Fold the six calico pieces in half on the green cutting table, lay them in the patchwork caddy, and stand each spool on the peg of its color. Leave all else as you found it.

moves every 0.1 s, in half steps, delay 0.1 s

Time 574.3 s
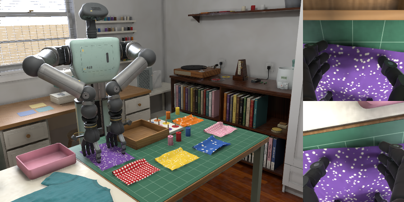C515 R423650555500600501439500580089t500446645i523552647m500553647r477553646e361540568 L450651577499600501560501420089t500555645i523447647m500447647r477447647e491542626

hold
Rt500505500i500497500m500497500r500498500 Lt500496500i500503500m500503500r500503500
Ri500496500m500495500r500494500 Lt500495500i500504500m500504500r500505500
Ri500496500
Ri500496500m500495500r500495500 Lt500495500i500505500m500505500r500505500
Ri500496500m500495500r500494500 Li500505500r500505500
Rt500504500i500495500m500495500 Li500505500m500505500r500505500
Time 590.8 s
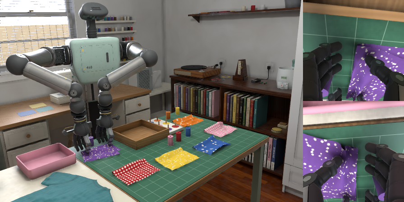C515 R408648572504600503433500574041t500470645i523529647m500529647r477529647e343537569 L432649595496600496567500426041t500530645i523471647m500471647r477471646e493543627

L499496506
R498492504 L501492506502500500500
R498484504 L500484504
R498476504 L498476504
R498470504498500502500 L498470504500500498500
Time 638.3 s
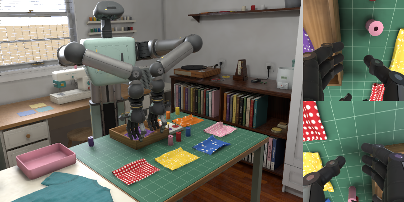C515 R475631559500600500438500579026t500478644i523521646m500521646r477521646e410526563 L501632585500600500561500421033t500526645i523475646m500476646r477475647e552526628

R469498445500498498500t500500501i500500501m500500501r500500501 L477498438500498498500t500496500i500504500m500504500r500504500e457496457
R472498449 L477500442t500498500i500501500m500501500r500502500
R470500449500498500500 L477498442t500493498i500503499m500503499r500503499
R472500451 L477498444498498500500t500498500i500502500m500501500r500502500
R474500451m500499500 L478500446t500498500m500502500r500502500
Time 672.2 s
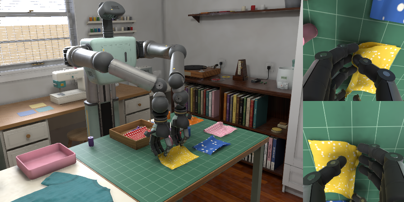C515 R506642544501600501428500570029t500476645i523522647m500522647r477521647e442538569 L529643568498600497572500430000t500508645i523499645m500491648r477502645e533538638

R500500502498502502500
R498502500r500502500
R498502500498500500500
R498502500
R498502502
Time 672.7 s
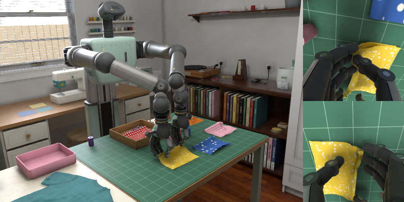C515 R507643543500600500429500570034t500474645i523525647m500525647r477525647e443539570 L529643568498600497572500430000t500508645i523499645m500491648r477502645e533538638

R498504502
R498504502
R498506502
R498510502
R498514502
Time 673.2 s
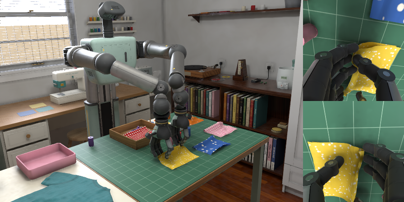C515 R507645543500600500429500570034t500473645i523525647m500525647r477525647e444541571 L529643568498600497572500430000t500508645i523499645m500491648r477502645e533538638

R498516502
R496516504
R496514504
R498510502
R498506502
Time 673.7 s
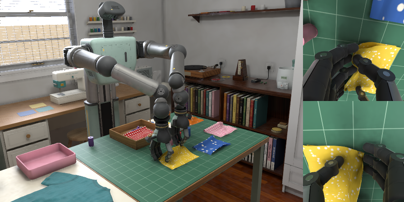C515 R507650543500600500429500570034t500474645i523525647m500525647r477525647e445544572 L529643568498600497572500430000t500508645i523499645m500491648r477502645e533538638

R496502502
Rt500499500
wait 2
Rt500504500i500496500m500495500r500496500
Rt500505500i500495500m500494500r500495500
Rt500506500i500495500r500495500
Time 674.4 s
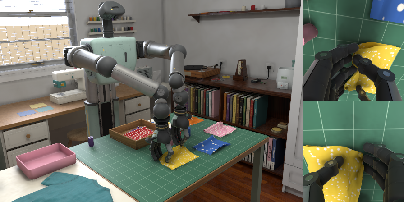C515 R507650543501600500429501570032t500474645i523524647m500524647r477524647e444544572 L529643568498600497572500430000t500508645i523499645m500491648r477502645e533538638

R496500502500500502500t500506500i500495500m500494500r500495500
Rt500506500i500495500m500494500r500495500
Rt500506500i500495500m500494500r500495500
Rt500507499i500495500m500494499r500495500
Rt500507499i500495500m500494499r500495500
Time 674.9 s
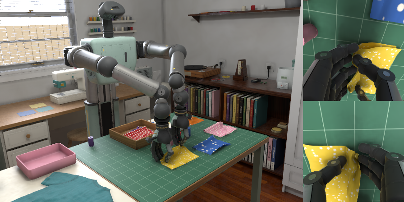C515 R507650543500600499429500570018t500479646i523516647m500515647r477517647e445544572 L529643568498600497572500430000t500508645i523499645m500491648r477502645e533538638

Rt500507499i500495500m500494500r500495500
Rt500506499i500495500m500495500r500494500
Rt500506500i500495500m500495500r500494500
Rt500506500i500495500m500494500r500494500
Rt500501500i500494500m500494500r500494500
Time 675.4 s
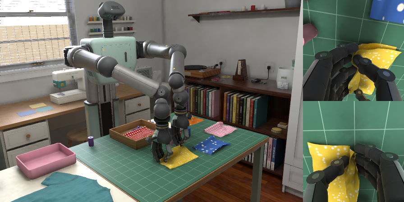C515 R507650543500600500429500570005t500485646i523509647m500508647r477509647e445544572 L529643568498600497572500430000t500508645i523499645m500491648r477502645e533538638

Ri500494500m500494500r500494500
Rt500500499i500494499m500495499r500494499
Rt500503499i500499499m500498499r500498499
Rt500507498i500499499m500497498r500498499
Rt500511496i500498498m500495497r500497498
Rt500511496i500497499
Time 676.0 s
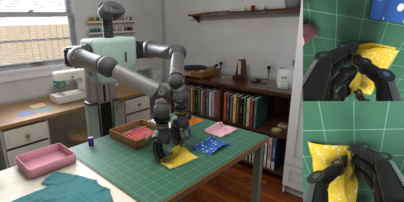C515 R507650543500600500429500570000t500486645i523502645m500504647r477502646e445544572 L529643568498600497572500430000t500508645i523499645m500491648r477502645e533538638

hold
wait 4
R496498504 L500496502
R496494504500502498500 L500492500500502500500
R496488502502504498500 L502488500500504502500
R496482500502504498500 L502484500498504502500
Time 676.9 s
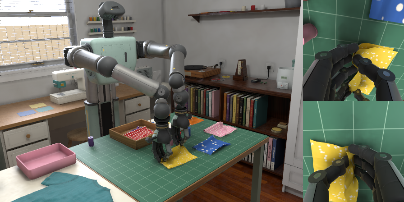C515 R507649543501600500429501571000t500488645i523500645m500505647r477501646e444544571 L530642568497600497571500429000t500508645i523499645m500491648r477502645e533538638

R498478502502502498500 L504480498498504500500
R500474502504504498500 L504476498498506500500
R500472500504504498500 L504472498
R498470500502504498500 L504470498500502500500
R498468502502502498500 L504468496500502500500e491484493
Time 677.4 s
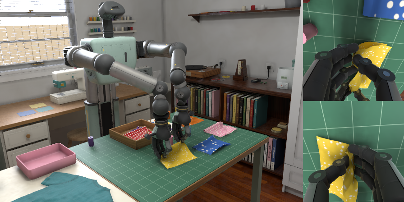C515 R507643543503600503432500573000t500488645i523500645m500506647r477501646e441540569 L531636566496600497568500427000t500508645i523499645m500491648r477502645e534534639

R500464500 L505464495e489478493
R500464500 L505460495
R502460500 L507456495
R502458500 L506456497
R504454498 L506454497
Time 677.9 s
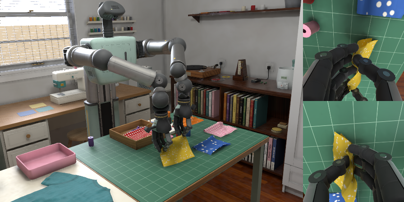C515 R508633542503600503432500573000t500488645i523500645m500506647r477501645e440534568 L533625564496600496568500426000t500508645i523499645m500491648r477502645e533527638

R506452499 L504456500
R504452500 L502456502
R500450502 L495456511
R495454509 L488456522
R488452520 L482456532
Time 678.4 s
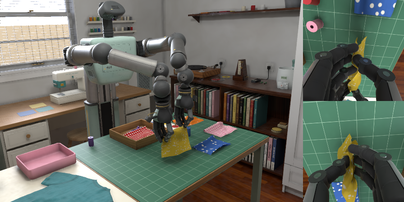C515 R509621542504600503432500573000t500488645i523500645m500506647r477501645e440526569 L533615565496600496568500426000t500508645i523499645m500491648r477502645e534520641

R480452533 L475458541
R473454543 L471464548
R468462550 L470472552
R466474554 L470484552
R468486554 L471494548
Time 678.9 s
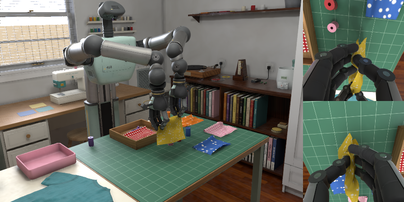C515 R503610552504600503432500573000t500488645i523500645m500506647r477501645e429518563 L526606576497600496568499426000t500508645i523499645m500491648r477502645e543513651

R470494554e471488489 L470500550
R468498554e475478495 L468502554e521494528
R465500559e475480495 L469502558
R463500565 L467500560
R462504567 L463502563
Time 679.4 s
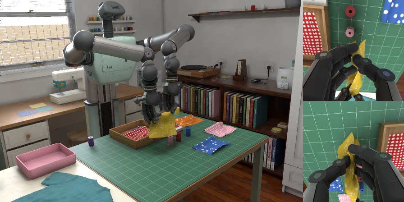C515 R495609567504600503432500573000t500488645i523500645m500506647r477501645e421514561 L519606590497600496568499426000t500508645i523499645m500491648r477502645e549512659

R461504565 L463504561
R463506561 L466506556
R466506556 L468506552
R475504545 L477504541
R482504532 L483504530
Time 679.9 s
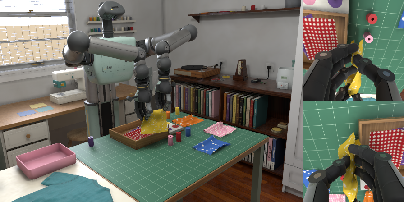C515 R485611584503600503432500574000t500488645i523500645m500506647r477501645e417515559 L509608606497600496568499426000t500508645i523499645m500491648r477502645e553513665

R490502517 L492502515
L497500506
L498498502
hold
R500498502500500498500
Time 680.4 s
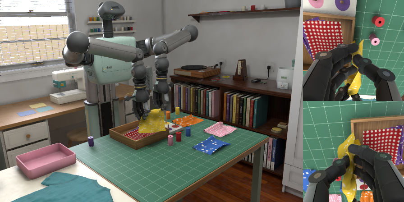C515 R484612586503600503432500573000t500488645i523500645m500506647r477501645e416515559 L508608608496600496568500426000t500508645i523499645m500491648r477502645e554513666

hold
L498498500
hold
L498498500
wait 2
R502500498 L504500496
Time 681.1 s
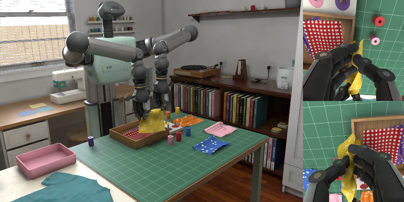C515 R484612586504600503432500573000t500488645i523500645m500506647r477501645e416515559 L508608608496600496568500426000t500508645i523499645m500491648r477502645e554513665

R507502491 L511502491
R514504486 L516506486e498500496
R518508484 L520508484
R516510486 L520510484
R513512488 L515514488
